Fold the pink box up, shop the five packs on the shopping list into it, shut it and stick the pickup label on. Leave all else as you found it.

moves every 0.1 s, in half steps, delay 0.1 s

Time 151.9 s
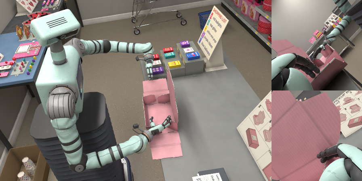C540 R496741477518506598598490483080t513497603i518590604m503589605e396739414 L486736563504588453492547588055t513494604i518427605m503427606e415698611

Rm497500501
hold
hold
hold
hold
hold
hold
hold
hold
hold
hold
Rm497499500
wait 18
Rm496499499
hold
hold
hold
hold
Rm497500500
Rm497500501
hold
hold
hold
hold
hold
hold
hold
hold
hold
hold
hold
hold
hold
hold
hold
R499504498 L508490476500502500500e510514485
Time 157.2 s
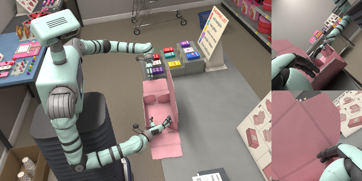C540 R496741477518506598598490483081t512496603i518590604m503590605e396739414 L486736563504588453492547588055t513494604i518427605m503427606e415698611

R502504499 L516486453500504500500e521520475
L519484445500504500500
R502504499 L516482444
L509470436504502500500
R499504498m497501500 L505460427509502500500
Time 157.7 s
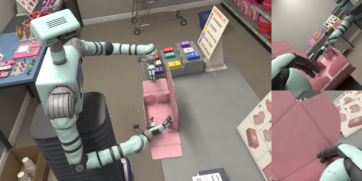C540 R496741477518506598598489483081t512495603i518590604m503589606e397739415 L490733552503588453494547588055t513494604i518427605m503427606e420700606

L504464421511500499500
Rt499499500 L504476421512498501500
L502490431512500501500
L503506442509500500500
L502520452506500499500
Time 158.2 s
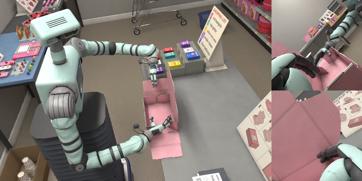C540 R496741477518506598598489483081t512495603i518590604m503589606e397739415 L492727532502593462494538592055t513494604i518427605m503427606e428698602

L501528459
Rm496501499 L501538468498500501500t500499501
L500540478496500500500
Rt499499499 L499526489
L500506496497498499500
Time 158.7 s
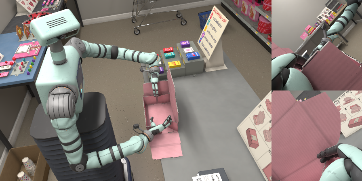C540 R496741477518506598598489483081t512495603i518590604m504589605e397739415 L492736522502593463495537593056t513496605i518427605m503427606e430703596

Rm496502499 L499498498t500497500
hold
Rt499500500
Rm496501500
L501498497
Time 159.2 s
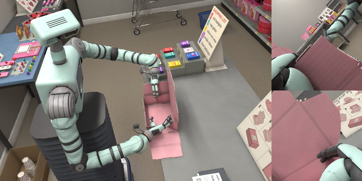C540 R496741477518506598598489483081t512495602i518590604m504590605e397739415 L492737522502593462494538592055t513494605i518427605m503427606e430704595

Rt500499500
hold
hold
Lt499498499
hold
hold
hold
Lt500498500
Rm496501500
Rt498499500
hold
hold
Lt500498501
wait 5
Lt500499500
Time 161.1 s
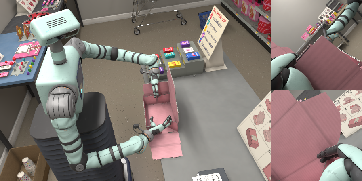C540 R496741477518506598598489483081t513495603i518590604m503590605e397739415 L492737522502593462494538592055t513494604i518427605m503427606e430704595

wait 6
Lt500499499
Rt498500499
hold
hold
Rt498499500m496500500
L499496498
L500480504
Rm496500499 L499460512t500499501
L499450519
L497448524
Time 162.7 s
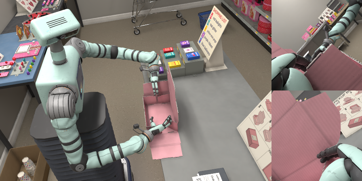C540 R496741477518506598598489483081t513495603i518590604m503589605e397739415 L492731524502593462494538592055t513494604i518427605m503427606e430702597

L496452540
Rm496501500 L496458561
Rm496502500 L495470577e478468536
L494482587t500500499
L494496591498502501500t500501500
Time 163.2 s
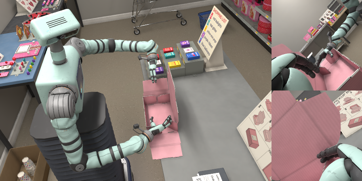C540 R496741477518506598598489483081t513495603i518590604m503589605e397739415 L491721540503593462494538592054t513493605i518427605m503427606e426694605

L494510591494502501500t500501500
L495530582491500500500
L497548567491500500500
L498564539493500499500e493540483
L499572512495500498500e498550471
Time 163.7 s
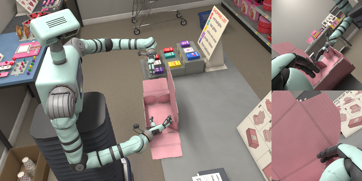C540 R496741477518506598598489483081t513495603i518590604m503590605e397739415 L490727561503590456494544590055t513494605i518427605m503427606e419695610

L498566496496500500500
L499548494
L500526496
L499508498
hold
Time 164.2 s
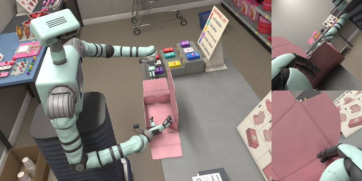C540 R496741477518506598598489483081t513495603i518590604m503590605e397739415 L490742562503588453495547588055t513494605i518427605m503427606e419704604

hold
Rt499499499m496500500
hold
hold
Rt499500500
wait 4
L500490479
L501482459
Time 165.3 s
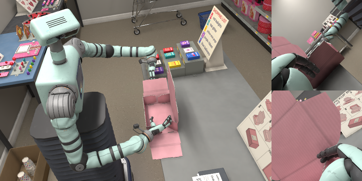C540 R496741477518506598598489483081t513495603i518590604m503590605e397739415 L490742562503588453495547588055t513494605i518427605m503427606e419704604

L502480452
L502478452498500501500
L502470452501500502500
L502462452504500500500m500500499
L502462447506500499500
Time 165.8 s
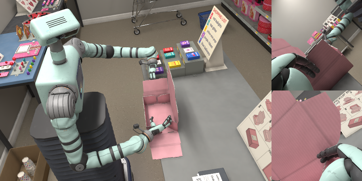C540 R496741477518506598598489483081t513495603i518590604m503589605e397739415 L491737550502589454494547588055t513494605i518427605m503427606e420704603

L501464443507500501500
L503470442507500501500
Rm496501500 L503476442509500500500
L502486444509500500500
L502496447507500501500m501499501
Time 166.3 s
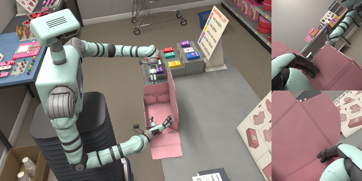C540 R496741477518506598598489483081t513495603i518590604m503590605e397739415 L492729535502592460494540592054t513494605i518427605m503428605e425701601

L502512452507500501500
L501524459
Rm497500499 L500534466497500499500i500499500
L500538475495500498500
L499524485m499500500
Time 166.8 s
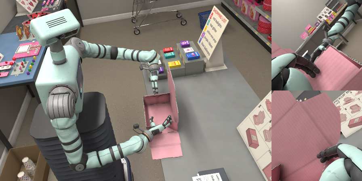C540 R496741477518506598598489483081t513495603i518590604m503590605e397739415 L492733524502593464494536593054t513494605i518428605m504427606e429704595

L499508494
L499500498500500500500
Rm496501500
hold
hold
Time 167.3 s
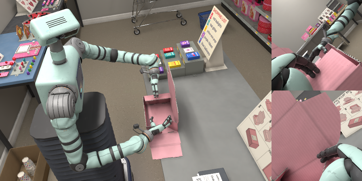C540 R496741477518506598598489483081t513495603i518590604m504590605e397739415 L492736522502592462494538592055t513494605i518428605m503427605e429707594

hold
hold
Lm500499500
hold
hold
hold
Rm496501500
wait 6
Lm499500500
hold
Rm496500500
hold
hold
hold
hold
Lm500500501
hold
hold
Rm496500499 L503524494501500493500t500499500i500501500m500502500
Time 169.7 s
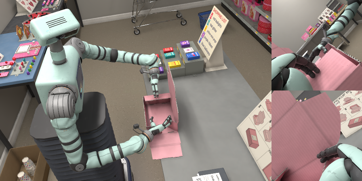C540 R496741477518506598598489483081t513495603i518590604m503590605e397739415 L492736522502592462494538592055t513494605i518428605m503427605e429707594

L507546492501500486500t500496500i500505500m500505500
L506540495507498483500
Rm496501500 L503524501513498482500t500496500i500504500m500505500
L503518501518498482500t500496500i500499500m500499500e494498510
L504516503520496483500t500496500
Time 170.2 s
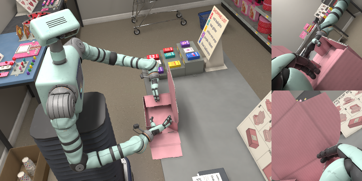C540 R496741477518506598598489483081t513495603i518590604m503589605e397739415 L494744521514593466498534594048t513491605i518430605m503431606e426711592

Rm496501500 L504514503523496483500t500496500
L503514501525494482500t500496500
L501512502525494482500t500496500i499500500
L501508502523494483500t500496500
L504506503523492483500t500496500
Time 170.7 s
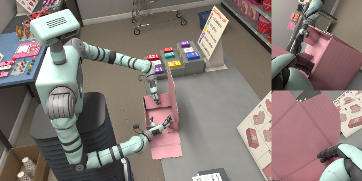C540 R496741477518506598598489483081t513495603i518590604m503590605e397739415 L495749522530595487498514599045t513485605i518427605m503429606e426710594

L504506503522490482500t500496500i500501500
Rt499499500 L502504504520492483500t500496500i500501500
L503504505518492484500t500496500
L501504506515492490500t500496500i500501500
L499502507514494497500t500497500
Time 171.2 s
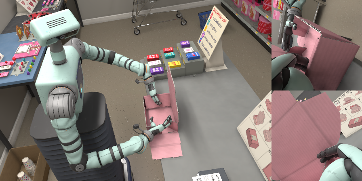C540 R496741477518506598598489483081t513495603i518590604m503590605e397739415 L496750524545589508491496600040t513480605i517425605m503428606e425711594

L501500506509496500500t500496500
L502500504504496500500
L499500503503498501500t500497500
L500500504t500497500
L500498504497502499500t499497500
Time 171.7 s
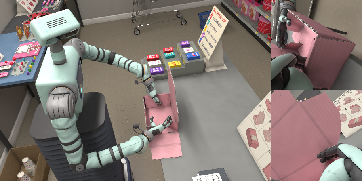C540 R496741477518506598598489483081t513495603i518590604m503590605e397739415 L496751526545588516488489599036t513475605i518425605m503428606e425711593

L500496504495502498500t499497500
L500498504491504500500t500496500
Rm496501499 L501498506491506500500t500496500m500501500
L500498504491506500500t500496500
L500498504488504499500t500496500m500501500
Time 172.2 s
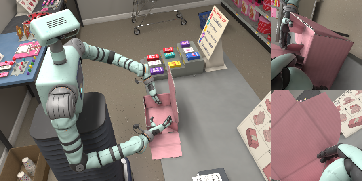C540 R496741477518506598598489483081t513495603i518590604m503590605e397739415 L496751526546588510490494599032t513471605i518425605m503427606e424710595

L500498504488504499500t500496499
L500498504490506498500t500496499m500501499
L500498504490506498500i500504500m500502499
L500498504493504499500t501489495i500511500m500506499
L499498503496502500500t503480490i500518499m500509499
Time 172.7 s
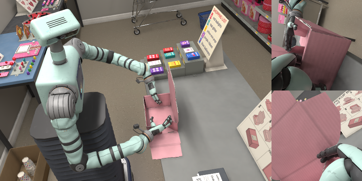C540 R496741477518506598598489483081t513495603i518590604m503589605e397739415 L497751527547588499496504600027t513465604i518424605m503426605e422710597

Rm496501500 Lt503476486i499522498m500511498
L498496501t503479488
Lt503479488i500520497m500509498
Rm496502500 Li500520497
L499496498504498500500
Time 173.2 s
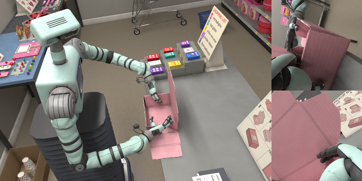C540 R496741477518506598598489483081t513495603i518590604m503589605e397739415 L497751527547588496497506600018t513459602i517429605m503430605e421710597

L498492496513494500500
Rm496501500 L498490496516492501500
hold
L498496501500498500500
L499498503494502501500
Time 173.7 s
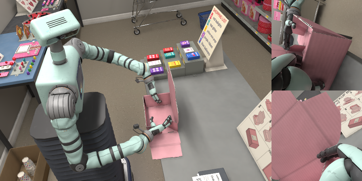C540 R496741477518506598598489483081t513495603i518590604m503590606e397739415 L497750527547588505493498600018t513460602i518429605m503431605e423709597

Rm496500499 L499498503491506500500
L499498503488506499500
L499498503490504498500
hold
Lt503478488m501509499
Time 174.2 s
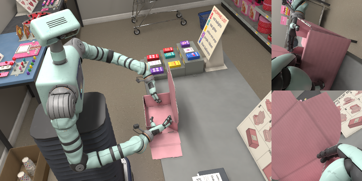C540 R496741477518506598598489483081t513495603i518590604m503590605e397739415 L497750527547588496497506600016t513459602i518430605m503431605e421710598

hold
hold
L500494496510496502500t502478487i499518496m500509498
L499490494519492501500
Rm496500500 L499490494513492500500
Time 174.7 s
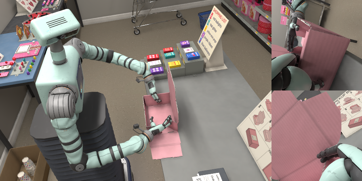C540 R496741477518506598598489483081t513495603i518590604m503590605e397739415 L497750528547588499495504600011t514458602i518434605m504434605e422709598

hold
L499498498496502500500t503477487
L500498500491506500500
L499498498488506499500
L499498498488506499500t503478488i500514497m500507499
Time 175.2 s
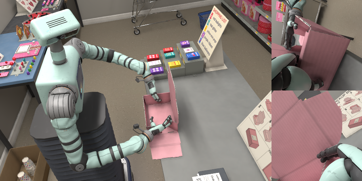C540 R496741477518506598598489483081t513495603i518590604m504591605e397739415 L497749528547589502494501600006t513455602i517438604m503437604e423709598

Rm496498501 L499498498493504499500t503478488
hold
Lt503477487
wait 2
Rm496498500
hold
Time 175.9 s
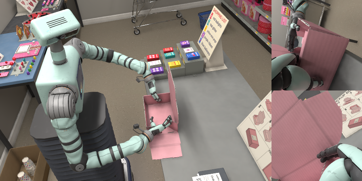C540 R496741477518506598598489482081t513495603i518590604m504590605e396739415 L497750528547588497496506600004t513455603i517439604m503438605e422709598

hold
Rm496498500
L498496496500500500500
L497500495504498500500
L497504495509496500500
L499504494509496500500
L499504494507496501500
L499504494507496501500
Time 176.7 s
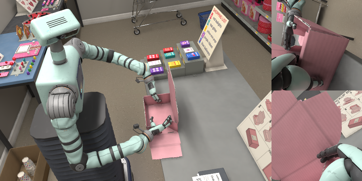C540 R496741477518506598598489482081t513495603i518590604m503590605e396739415 L497751528547588503494500600004t513454602i517438604m503438605e422709597

L500506496507496501500
Rm496498501
hold
hold
L500504496t504478487
L500504496496504502500t502489495i500506499m500503499
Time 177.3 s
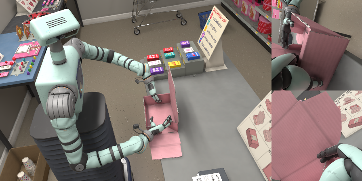C540 R496741477518506598598489482081t513495603i518590604m503590606e397739416 L497751528547588507491497600004t512455603i517439604m503438604e423709597

L500502496493506499500t500501500i500499500m500500501
Rm496498500 L501502493496504500500m500499500
L500502491t500501499i500498500m500498500
L500504491500500500500t501500498i500497500m500497499
L500506491t501500498i500496500m500496500
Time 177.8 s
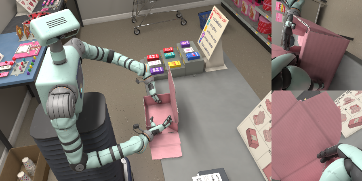C540 R496741477518506598598489482081t513495603i518590604m503589606e397739415 L497751527547588502494500600009t512459604i517438604m503437605e423709597

L499508494t501512499i500492501m500492501
L500510496t502520499m500494501
L499512498t503524499i501497500m500497500
L498512501t501514501i501501500m500501500
L499512503t500504501i500503500m501503500
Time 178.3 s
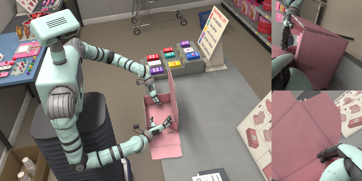C540 R496741476518506598598489482081t513495603i518590604m503589605e396739415 L497754526547588502494501600036t513478603i517429605m503429605e423711596

L499514503i500504500m501504500
Rm497500499 L499516503t499498501i500504500m500505500
L500516504i500505500m500505500
Li500505500m500505500
Rm497500500 L502514504i500505500m500504500
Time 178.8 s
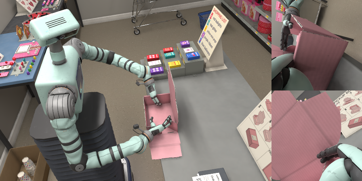C540 R496741476518506598598489483081t513495603i518590604m503589605e397739416 L496754525545589502494501600035t513482604i518435605m503435605e423711595

Li500503500
Rm497501500
hold
hold
Rm496501500
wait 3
Rm496501500
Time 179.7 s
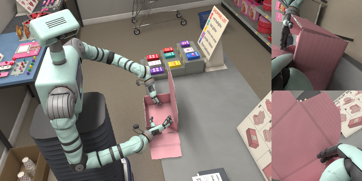C540 R496741476518505598598489483081t513495603i518590604m503590605e397739416 L496755525545589502494501600031t512482604i518439605m503439605e423711595

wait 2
Rm497500500
R502500499t500508503i500493501m499496500 L500508504t500504500i500496500m500496500
R502484495t500510502i500488501m500491500 L500492504t500510500i500490500m500490500
R498470483t500508501i500485501m500488500 L501472502t500515500i500485500m500486500
R493470456t500503500i500495500m500488500 L500454500t500517500i500483500m500483500
R488482425t500501500i500495500m500495500 L497446499t501516500i500483500m500482500
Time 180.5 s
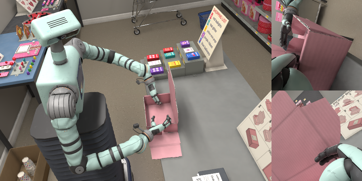C540 R496737474518505598598490482062t513504605i518576605m503580605e397738412 L497751526546589502494500600053t512493605i518428605m503428605e423710596

R485490406t500502500m500495500 L496446500t501515499i500487499m500485500
R484494400499498498500t500506500i500495500m500498500 L497446499500500500500i500492499
R484500409493496495500t500518499i500488500m500494500 L500444496499500503500t500505499
R482504428486494491500t499500500i500498500m500499500 L502446487499500507500
R481506456479490486500t500496500i500503500 L502464470499498519500
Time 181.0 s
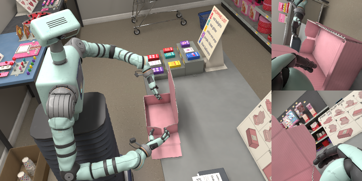C540 R493736451517508598598488484049t513510605i518570605m503573605e391734401 L497738525546589502494501600081t513510603i518412604m503411605e427703599

R483508480474486484500m500501500 L502480452499498528500
R483510489472486485500 L504488444499498532500
R484508491471488484500 L503492442498498535500
R481508490471486484500 L503494442497498533500e548490441
R481508490469486485500 L502500444499496532500
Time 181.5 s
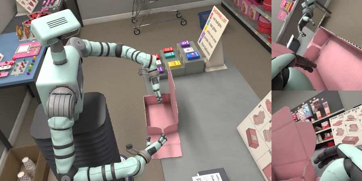C540 R488740443508532594596471502054t513507605i518572605m503573605e390731395 L497732511519598502492500600081t513511603i518411604m503410605e441696590

R482508491469486485500 L500524453499498528500
R480508492471486484500 L500550466497498520500
R480508492471486484500 L500572482498498510500
R480508492471486484500 L498580496
R480508492471486484500 L496570502
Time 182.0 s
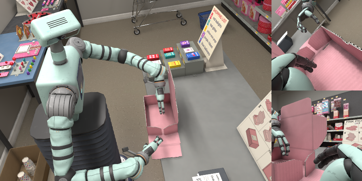C540 R483744440503556583588460524054t513506605i518573605m503573605e389728389 L498745501499600501490499599081t513511603i518411604m503410605e447699576

R481508494471488484500 L497552504499500498500
R480508492471488484500 L496538502
R480508492472486485500 L498526501
R481508494470486486500 L498514501
R483510493469486485500
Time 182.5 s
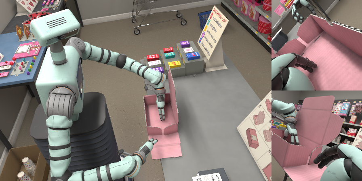C540 R477747437504576565577456546054t513506605i518573605m503573605e388725385 L498756501500600499490501599081t513511603i518411604m503411604e444706573

R482512491471486484500
R482512491471486484500
R483510493471486484500
R482508491472488485500 Lm500499502
R480508492473488487500
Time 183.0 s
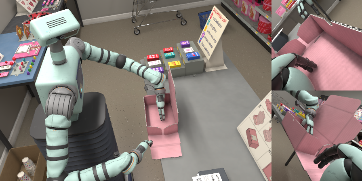C540 R473751434511590542563461567054t513506605i518573605m503573605e385722382 L498756501500600498490502599081t513511603i518411604m504411604e443706573

R484508495476488488500
R488506495481490490500
R491504496486494491500
hold
hold
